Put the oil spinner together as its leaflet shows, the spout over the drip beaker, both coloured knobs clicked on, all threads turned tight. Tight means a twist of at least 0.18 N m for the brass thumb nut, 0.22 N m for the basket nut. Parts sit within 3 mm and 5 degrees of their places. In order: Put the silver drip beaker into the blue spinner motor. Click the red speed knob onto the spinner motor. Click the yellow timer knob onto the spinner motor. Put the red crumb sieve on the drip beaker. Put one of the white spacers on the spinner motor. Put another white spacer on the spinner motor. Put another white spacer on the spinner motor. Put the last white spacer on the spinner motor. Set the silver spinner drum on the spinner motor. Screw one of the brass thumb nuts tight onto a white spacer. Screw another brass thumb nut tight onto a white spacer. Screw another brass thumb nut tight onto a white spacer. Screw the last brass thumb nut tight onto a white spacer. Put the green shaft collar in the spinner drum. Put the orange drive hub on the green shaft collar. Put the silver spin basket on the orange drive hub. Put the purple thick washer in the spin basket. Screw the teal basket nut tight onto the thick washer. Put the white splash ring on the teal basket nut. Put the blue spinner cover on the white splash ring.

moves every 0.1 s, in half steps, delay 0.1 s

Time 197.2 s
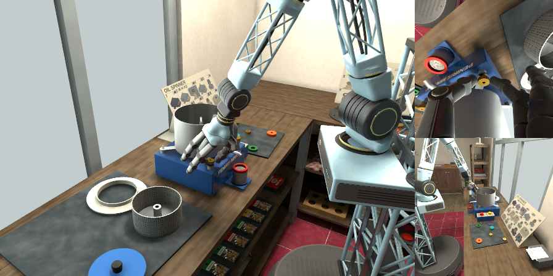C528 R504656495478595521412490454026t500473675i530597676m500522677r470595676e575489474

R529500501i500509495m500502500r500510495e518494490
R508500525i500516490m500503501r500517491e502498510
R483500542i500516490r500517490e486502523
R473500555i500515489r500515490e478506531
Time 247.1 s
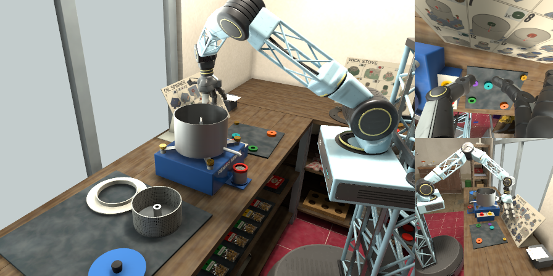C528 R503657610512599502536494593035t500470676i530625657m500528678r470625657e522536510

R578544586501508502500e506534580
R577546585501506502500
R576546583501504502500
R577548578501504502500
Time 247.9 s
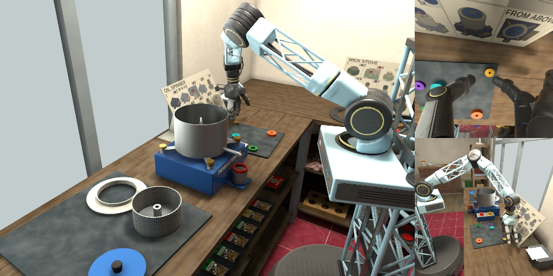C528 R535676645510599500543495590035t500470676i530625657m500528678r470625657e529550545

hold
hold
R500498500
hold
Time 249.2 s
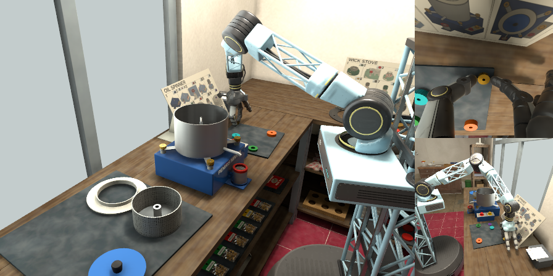C528 R536685646510599501543495590024t500475676i530625656m500522678r470624658e528555548

Rt500501499i500499501m500495498
Rt500504498i500494505m500489496r500498502
Rt500508497i500493506m500484494r500494505
Ri500493506r500491508
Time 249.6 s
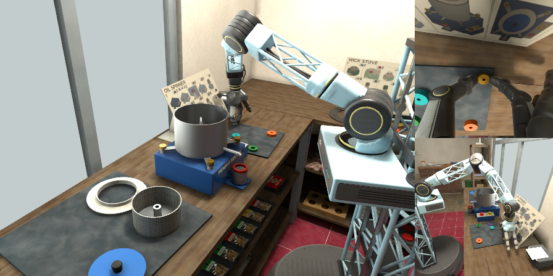C528 R536686646510600501543495590022t500475676i530622659m500521678r470622659e528555548

R500500500t500510497i500492506r500491507
R499480498500504500500i500492506r500492506
R496456495500506500500i500492506r500494504
R480434474500510500500i500492505
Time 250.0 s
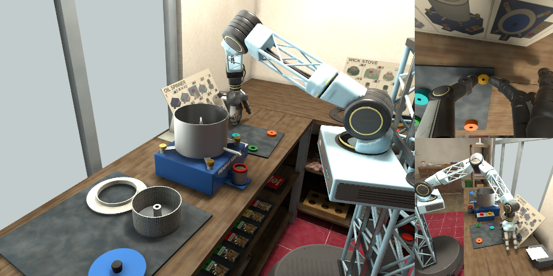C528 R536684646510600500544495590021t500476676i530614665m500520678r470611668e528554548

R462426447500516500500i500492505e485458433
R443434422500522500500i500492505r500502499
R433448409500524500500i500492505
R429458404499524498500
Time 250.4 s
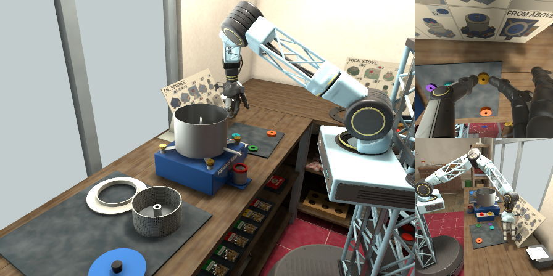C528 R529670636509600500554495584021t500476676i530605671m500520678r470605672e526545535

R427464400497524499500e476478406
R427464399497524499500e477482405
R427464400497524499500e484482407
R427462400498524501500e490482411
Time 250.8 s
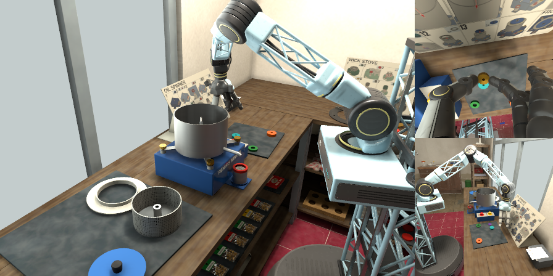C528 R514662615509600499568495573021t500476676i530599675m500520678r470607671e521539515

R428460402498522501500
R428458402497522499500
R429456404499524498500
R430458406497524499500e501492421
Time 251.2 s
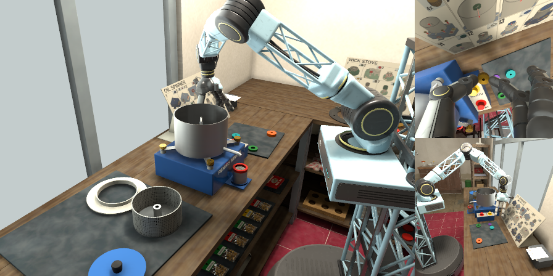C528 R499653594509600497580495560021t500476676i530599675m500520678r470607671e520535496

R433462409497522499500e502496428
R446474425497516499500e502498443
R461482445498512501500
R479492470498508501500
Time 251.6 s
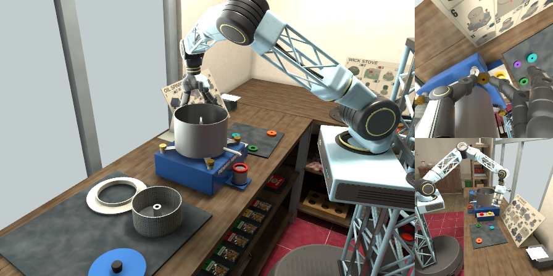C528 R485645576509600495588494547021t500476676i530599675m500520678r470607671e521534480

R491496489
hold
hold
hold
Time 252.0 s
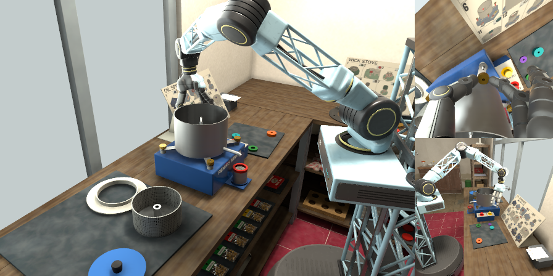C528 R482644571508599495590495544021t500476676i530599675m500520678r470607671e521534477

R500514500
R503528501499500503500
R503534501
R503530501499500503500
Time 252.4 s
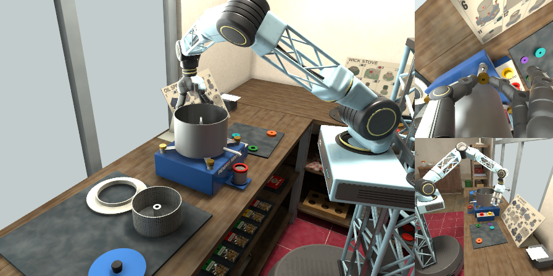C528 R482647571508600494590496544021t500476676i530599675m500520678r470607671e520534478

R500524500
R500516500
hold
hold
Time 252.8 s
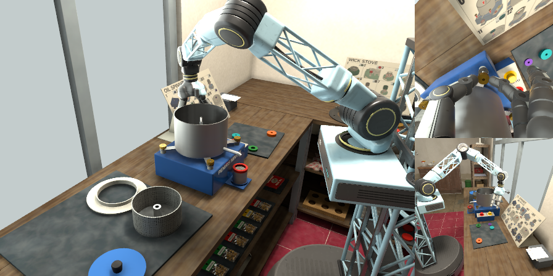C528 R482653572507600493590497544021t500476676i530599675m500520678r470607671e519536479

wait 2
R500500500
R500504500
R500510500
R500512500
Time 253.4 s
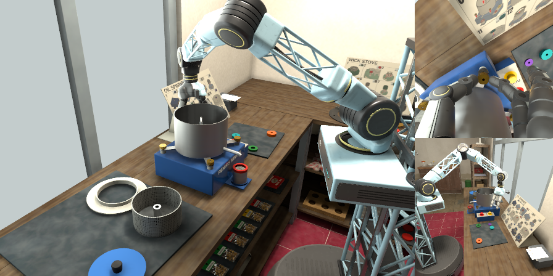C528 R482653572507600494590497544021t500476676i530599675m500520678r470607671e519536479

R500512500
R500510500
R500510500
hold
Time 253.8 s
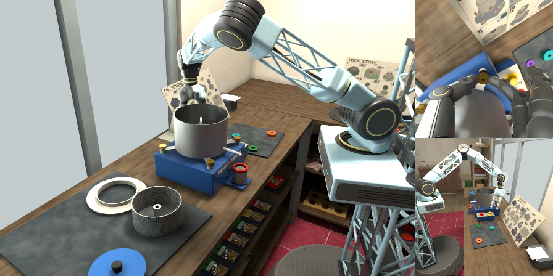C528 R482656572507600494590497544021t500476676i530599675m500520678r470607671e518537480

R500498500
hold
hold
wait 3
R499502503497498493500t500507498m500490497
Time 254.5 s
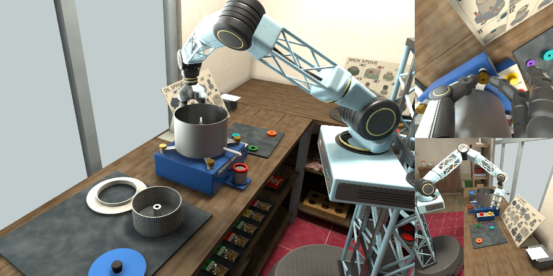C528 R482656572507600494590497544021t500476676i530599675m500520678r470607671e518537480

R497504503491498484500t500502499m500496499r500501500
R497504503486498482500t500499500m500501500
R497504503485498485500
R498502505486500488500t500499500
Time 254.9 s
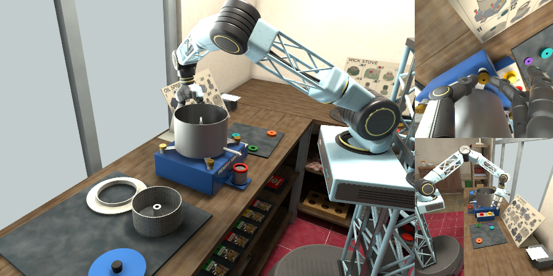C528 R482656572515598488589492545023t500475676i530599675m500522678r470606671e516541484

R496500510488500492500t500499500m500501500r500499501
R489498520490500496500t500497500m500502500r500500501
R481498527492500497500r500499501
R472498516i500506497m500502500r500504498
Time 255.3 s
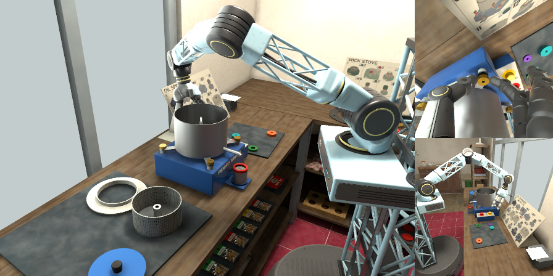C528 R481656574522596480588490546026t500473676i530599675m500523678r470607671e513546492

R471500497t500501500i500514491r500508495
R491500473t500501500i500514491m500501500r500514489
R516500461i500513491r500511492
R528500447i500512491r500510492e509476449
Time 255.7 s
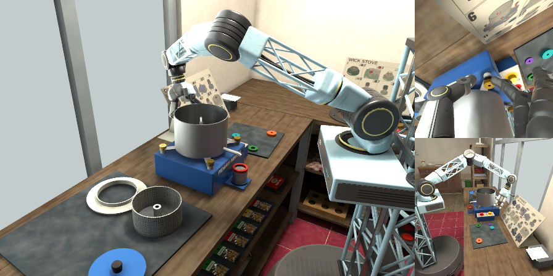C528 R476656574523595479588489547031t500472676i530610669m500527678r470613667e512548494

R524502444r500505496
R538502477m500492498
R558500519
R533498542i500502498m500499500r500501499
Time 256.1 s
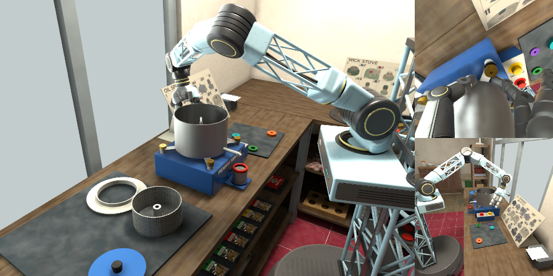C528 R483656566522595479588490547030t500473676i530621660m500526678r470623659e514543486

R491500545i500503498
R476502551r500501499
R478500557r500502498
R464500528t500508498e488530522
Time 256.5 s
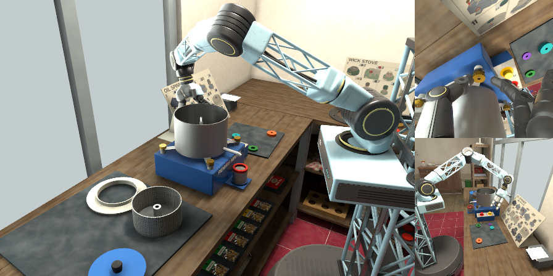C528 R484656574522595478588490547036t500466677i530624657m500525678r470622659e514545493

R448500485t500509498i500501499
R468500455t500504499i500502498r500503497
R508498451t500501500
R526498448t500499500i500503497
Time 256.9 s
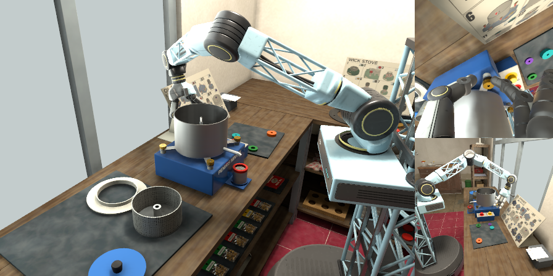C528 R476656574523595479588489547031t500473675i530622659m500527679r470622660e512549494

R523502447r500504496
R538502477m500492498
R555500518e508486499
R533498542m500499499
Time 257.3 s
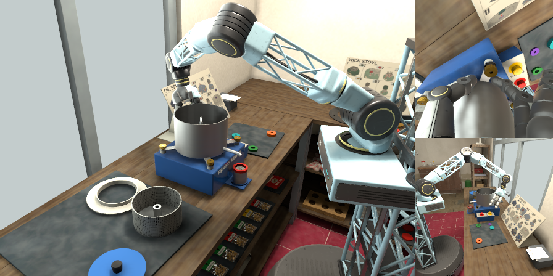C528 R485656567522595479588490547029t500473676i530622659m500525678r470622660e515542487

R492500547m500501500
R475502554t500501500
R477502558t500505499
R465500525t500508499
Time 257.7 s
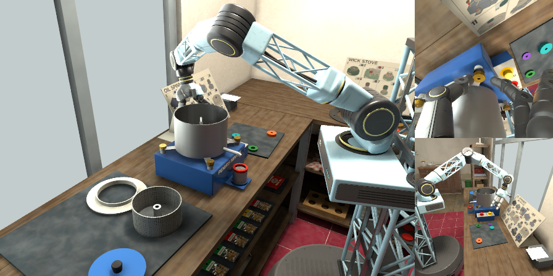C528 R483656576523595478588490547036t500465677i530622659m500525678r470622660e513547496

R448500485t500509498
R469500457t500503499
R506500452e505486455
R526498448t500499500
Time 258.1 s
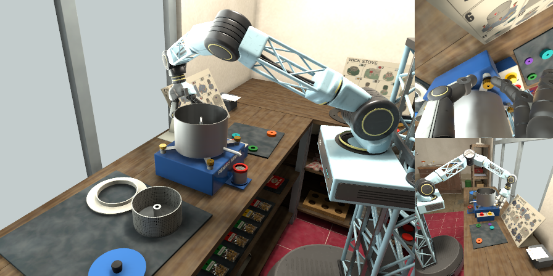C528 R476656574523595479588489547030t500473676i530622659m500527678r470622660e512548495

R524502444
R538502477m500493499
R555500518
R532500545m500499500
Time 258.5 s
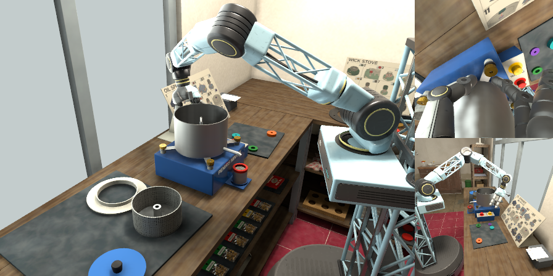C528 R485656567522595479588490547030t500473675i530622659m500526678r470622660e515542487

R492500547
R476502551
R478500557t500506499e487530540
R466500527t500508498e487528521
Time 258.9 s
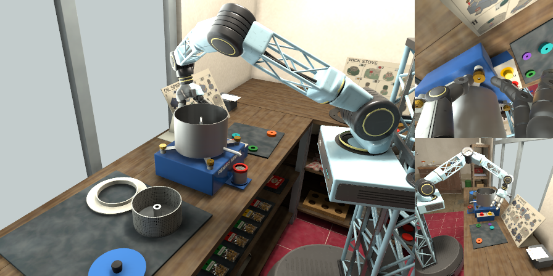C528 R484656574522595478588490547036t500466677i530622659m500525678r470622660e514545493

R448500485t500509498e490520496
R469500457t500503499
R506500452
R524498449t500499501
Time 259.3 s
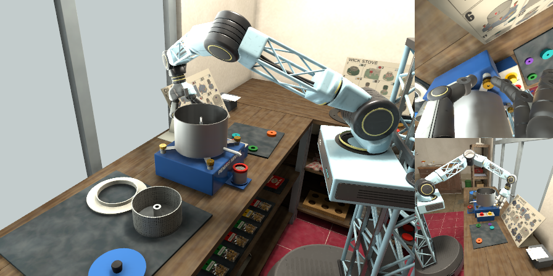C528 R476656574523595479588489547030t500473675i530622659m500527678r470622660e512549494

R523500447m500494499
R538502477m500492499
R557500517m500495499
R533500542m500499500e499504522
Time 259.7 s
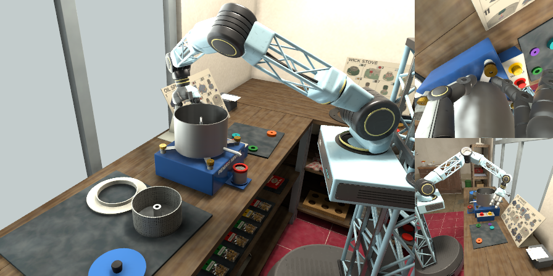C528 R483656566522595479588490547030t500472676i530622659m500526678r470622660e515543487

R492498547m500501500
R476502551
R477500558t500506498
R463500526t500509497
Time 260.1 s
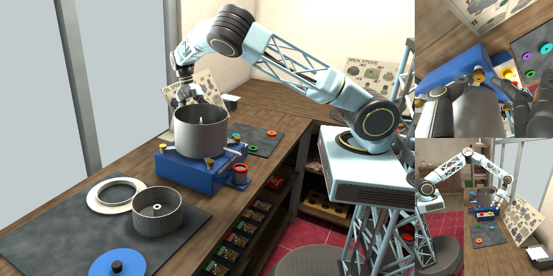C528 R484656574522595478588490547036t500466678i530622659m500525678r470622660e514545493

R448500485t500509497
R469502457t500503499
R508502451t500500501
R526498448t500499501e509476449
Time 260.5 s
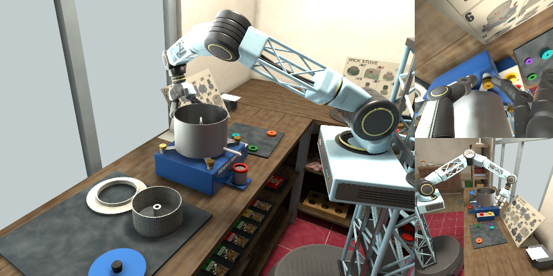C528 R476656574523595479588489547030t500474675i530622659m500527678r470622660e512549494

R517500443m500494499
R505502461t500499500m500492498
R503500488
R503500503m500499500
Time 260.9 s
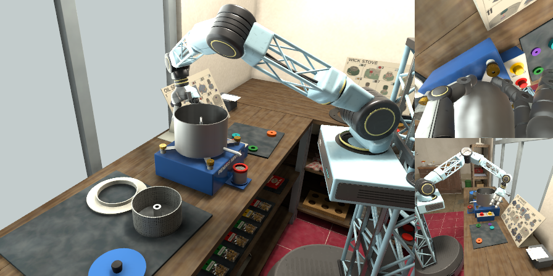C528 R480656564522595479588490547030t500473676i530622659m500526678r470622660e514544485

hold
hold
Rm500501500
R517498508
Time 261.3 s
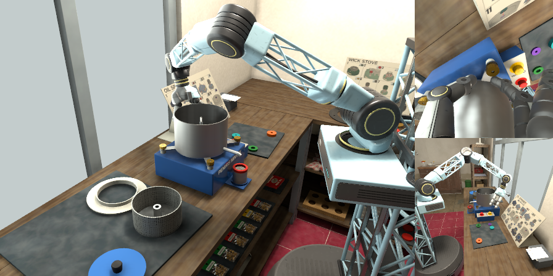C528 R481656565522595479588490547030t500472676i530622659m500525678r470622660e514544486

R547498524
R546498537
R510500544
R481502547
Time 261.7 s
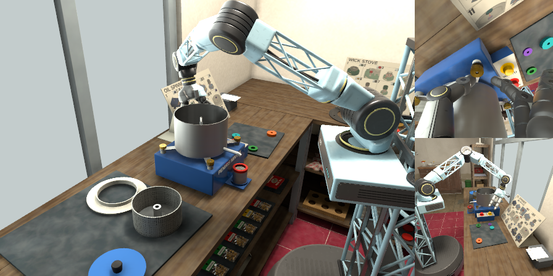C528 R487656570522595478588490546033t500470676i530622659m500526678r470622660e515542488

R477502558t500505499
R470500543t500508498e487530531
R452498505t500511498e488528507
R454500467
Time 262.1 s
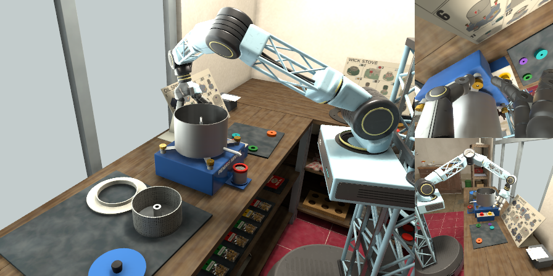C528 R481656578523595478588490547032t500470676i530622659m500526678r470622660e513547496

R489500453t500502500
R519498453t500499500
R523500442
R528502460m500493499
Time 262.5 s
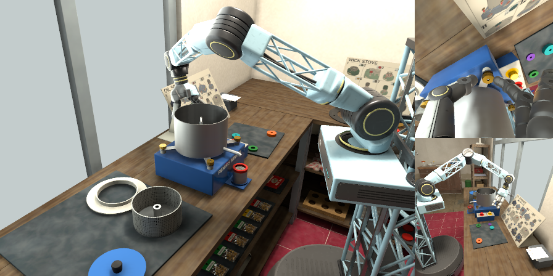C528 R480656570522595479588490546034t500474676i530622659m500531679r470622660e513547491

R549502499m500493499
R547500534m500497500e504494514
R511500545m500501500
R481500547t500501500m500501500
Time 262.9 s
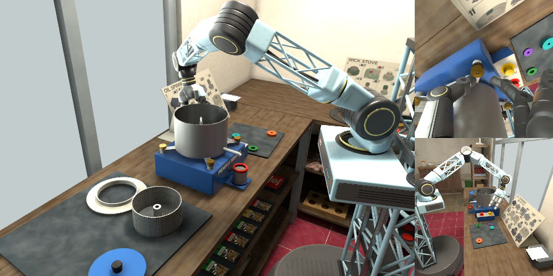C528 R487656570522595478588490546031t500470676i530622659m500524678r470622660e515542488

R479500559t500504499
R473500544t500508499
R452500505t500510498
R454500467
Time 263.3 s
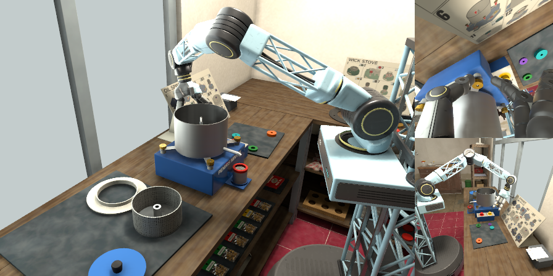C528 R479656578523595478588490546030t500472676i530622659m500525678r470622660e513548497

R489502453t500501499e500494459
R518500451t500499500
R523500442
R530502459m500493499
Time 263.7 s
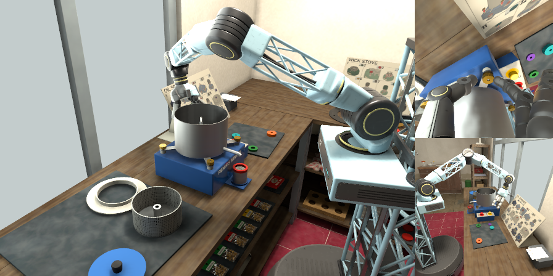C528 R480656568522595479588490546035t500473676i530622659m500531679r470622660e514545488

R551500498m500492499
R547500534m500498499
R511500545
R482502549m500501500
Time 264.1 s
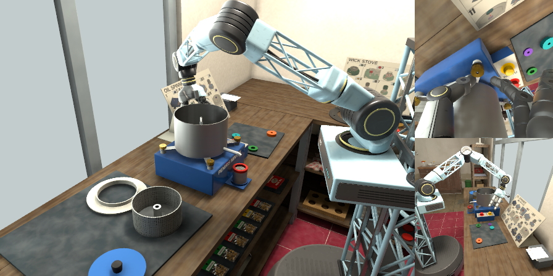C528 R487656570522595478588490546031t500470676i530622659m500524678r470622660e515542488

R477500558e486534543
R471500545t500508499
R452500505t500510498
R454500469
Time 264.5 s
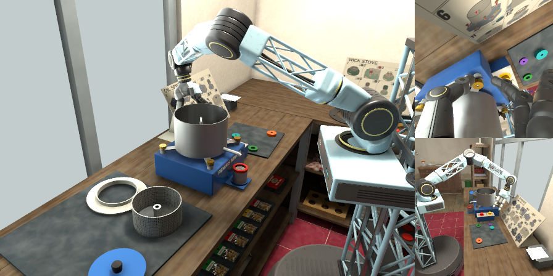C528 R481656578523595478588490547032t500470677i530622659m500525678r470622660e513548496

R489500453t500501499
R518500451t500499500
R523500442
R530502459m500493499e509480459
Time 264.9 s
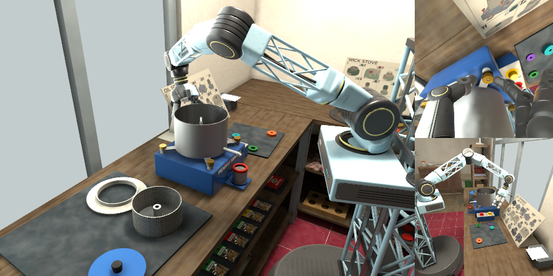C528 R480656568522595479588490546034t500473676i530622659m500530679r470622660e514545489

R551500498m500493499
R547500534m500498499
R511500545
R481502547m500501500
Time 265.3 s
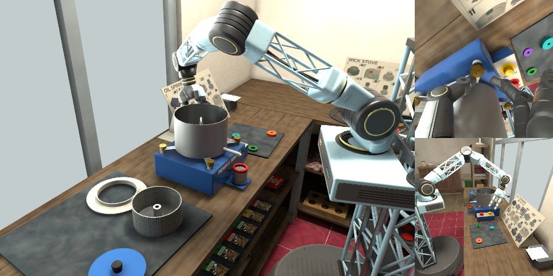C528 R487656571522595478588490547031t500470676i530622659m500525678r470622660e515543490

R476502556
R479502543502494499500t500506499
R478502505504484500500t500509498
R481504471505474502500t500508498
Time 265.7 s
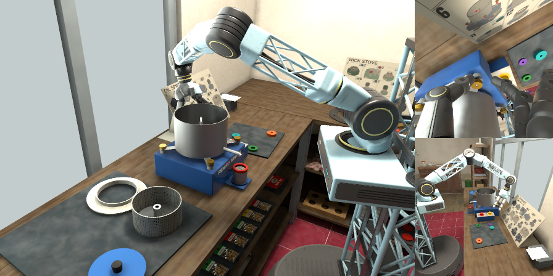C528 R482656578523595479586490550033t500469677i530622659m500525678r470622660e513547496

R495504463506468504500t500503499
R507504475503472503500t500499500e506484458
R507500486503482501500e504492472
R504502494500492500500e502498488
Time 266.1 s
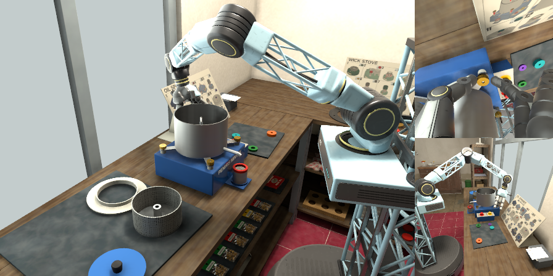C528 R482657572525596487575490566029t500473675i530622659m500525678r470622660e514545489

R502500499500496500500
hold
R499500498
hold
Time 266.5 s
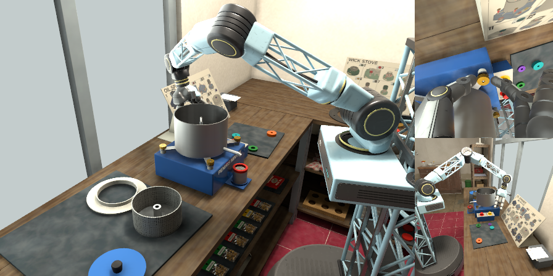C528 R482657572525596488573490568030t500472676i530622659m500525678r470622660e514544487

R500500500
R497500499
Rt500503500i500502498m500497500r500503497
Rt500506500m500494500
Rt500509500m500491500
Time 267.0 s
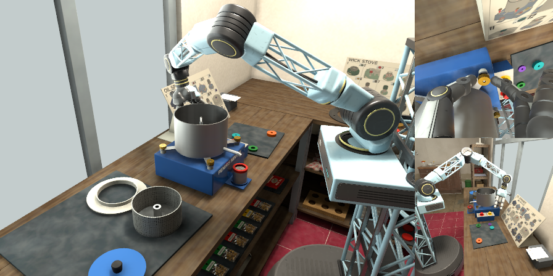C528 R481657572525596488573489568028t500473676i530622660m500524678r470621660e514544487

Rt500504500i500503497m500501500
Rt500503498i500503497m500493497r500503497
Rt500513494i500500499m500477490r500500499
Rt500522490i500497503m500463482r500497503
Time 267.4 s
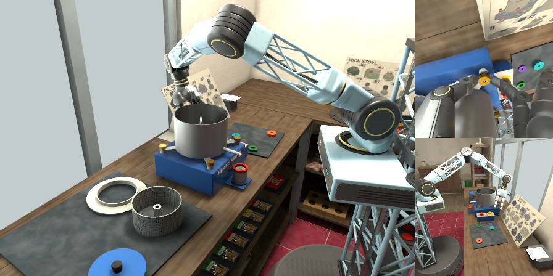C528 R481657572525596488573490568022t500477676i530621661m500522678r470620661e514544487

Rt500525488i500494505m500460479r500494505
R498500501500506500500t500525489i500494505r500494504
R498498501500518500500i500493505m500461480r500493505
R501498502500526500500i500494504
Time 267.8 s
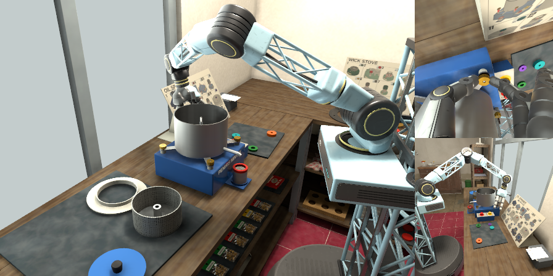C528 R481658572524596486577489563019t500478675i530612667m500521677r470612668e514545488

R501498502500528500500i500496503r500493504
R501498502500528500500i500495503
R500498500500530500500r500494503
R500498500500524500500i500498501r500494503
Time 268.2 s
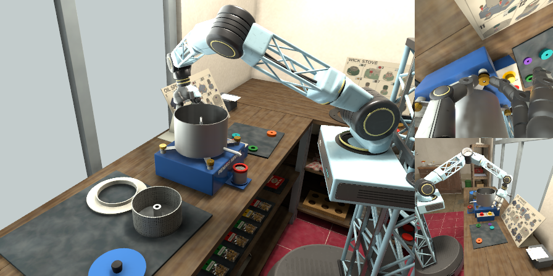C528 R482658572522596483587489549019t500478675i530607671m500521677r470605671e514545489

Ri500497501r500493503
Ri500496502r500494503
Ri500496502r500494503
Ri500495503
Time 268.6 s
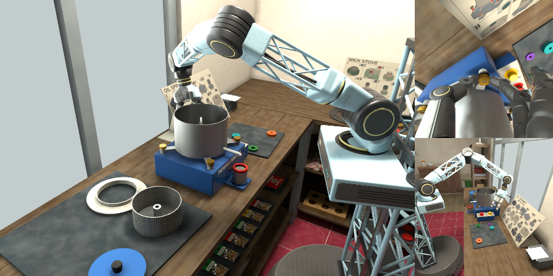C528 R482658572520596481590489542019t500478675i530603673m500521677r470598675e514545490

R500498500500506500500
R500498500500514500500
R500498500500520500500
R500498500500522500500e496506502
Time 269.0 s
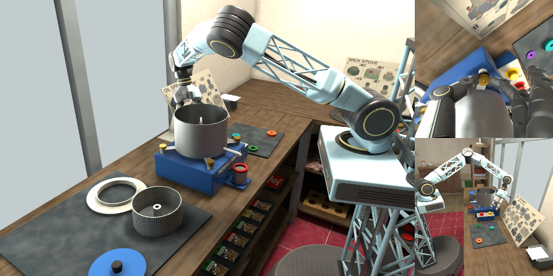C528 R482658572519596480592489537019t500478675i530599675m500521677r470595676e514545490

R500498500500518500500
hold
hold
R499498498499498503500t500519492m500470486
